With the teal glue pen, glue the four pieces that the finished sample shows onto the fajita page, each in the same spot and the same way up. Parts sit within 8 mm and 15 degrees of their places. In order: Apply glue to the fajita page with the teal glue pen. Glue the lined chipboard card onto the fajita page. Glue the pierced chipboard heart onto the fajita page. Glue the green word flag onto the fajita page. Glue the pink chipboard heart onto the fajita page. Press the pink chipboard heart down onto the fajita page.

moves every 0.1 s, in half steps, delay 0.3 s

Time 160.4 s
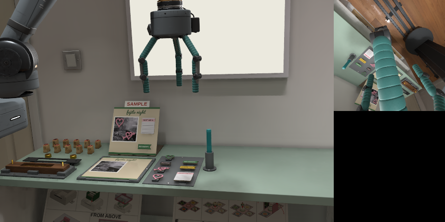C512 R502538480499600500478500403128e447451466

hold
B504500500
B513500500
B526500500
B539500499
B550500499
B557501499
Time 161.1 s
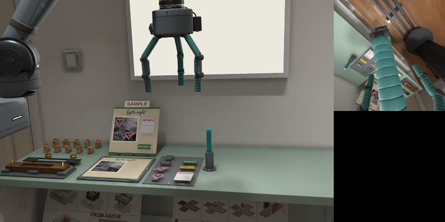C512 R505538479500600500478500403128e449451466

B561501500
B562500500
B562500500
B558500499
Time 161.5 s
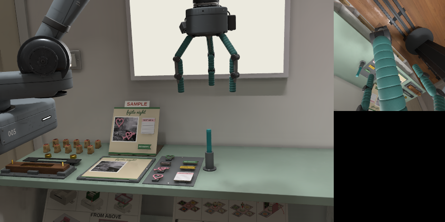C512 R524538474499600500477500403128e468451461

B551501499
B540501499
B528500500
B516500500
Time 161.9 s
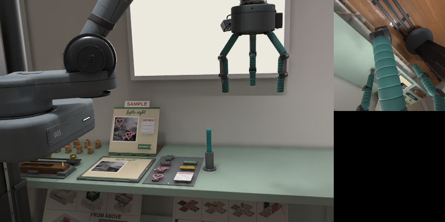C512 R553539467499600501477500403128e494451455

hold
hold
hold
hold
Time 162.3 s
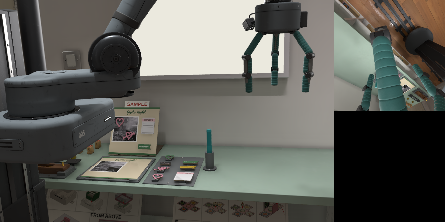C512 R564539465499600501477500403128e507452452

hold
hold
hold
hold
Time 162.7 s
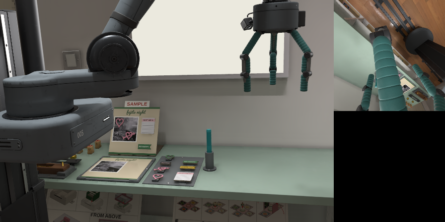C512 R563538465499600500477500403128e507451452

R495504511500500500460
R491510527500500500460
R483520551500500500460
R476526572500500500460
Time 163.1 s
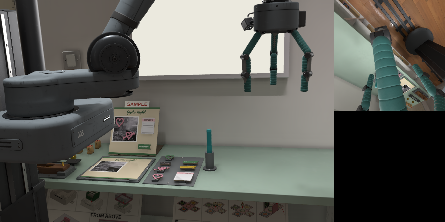C512 R563538465499600500477500403128e507451452

R471532586500498500460
R469534591500498498460
R466536595500500498460
R467534593500500500466
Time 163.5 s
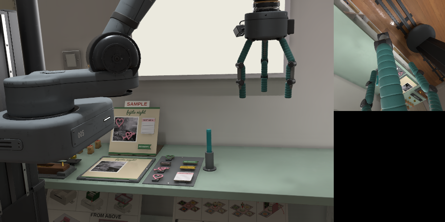C512 R559543477499600500477500403103e506452457

R469534593
R468536595
R467536595
R467534593
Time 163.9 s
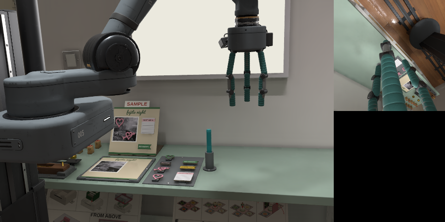C512 R552550495499600500477500403072e504453469

R469534593
R468536595
R469536593502498499500
R467538593
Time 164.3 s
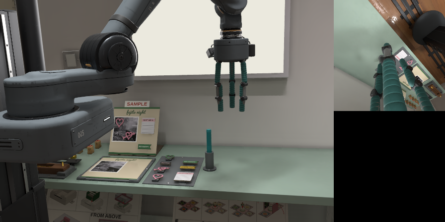C512 R544559517499600499477499403056e503458483

R469540585
R473542576
R481542559
R488538542
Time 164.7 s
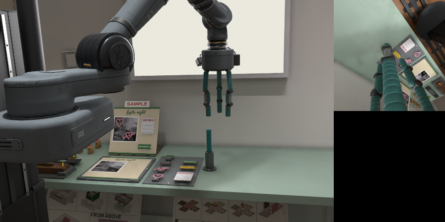C512 R538566535499600500478500402056e502465497

R494526523
R497516514
R499508506
hold
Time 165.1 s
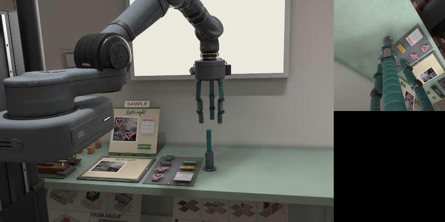C512 R533575548499600499478499402056e501473508

hold
hold
R497510497500500500482
R493522494
R491542494
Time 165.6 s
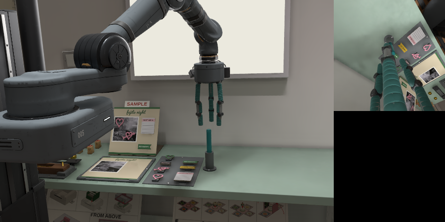C512 R533577550500600500478500402056e500475509

R491558494
R495560495
R499552498
R500538500500500498500
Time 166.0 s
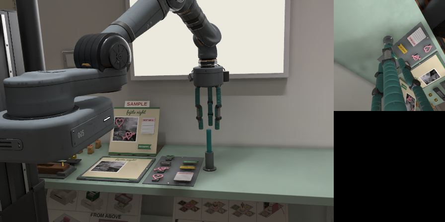C512 R532580549500600500478500402048e501476510

R501522502
R500510500
R500502500
hold
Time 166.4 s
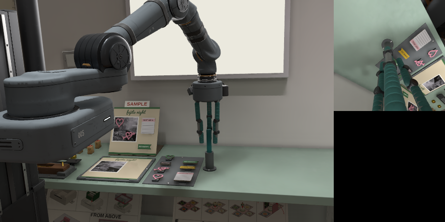C512 R531593548500600500478500402038e503482512

R500500500
R500500500500500500462
hold
hold
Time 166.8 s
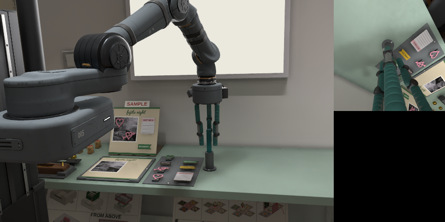C512 R531595548500600500478500402038e503482513

hold
hold
hold
hold
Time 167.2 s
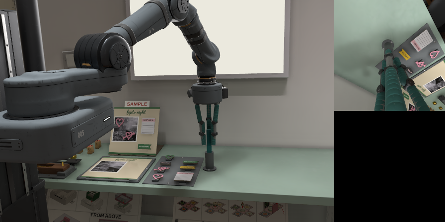C512 R531595548500600500478500402018e503482513

hold
R500498500
R500488500
R500472500
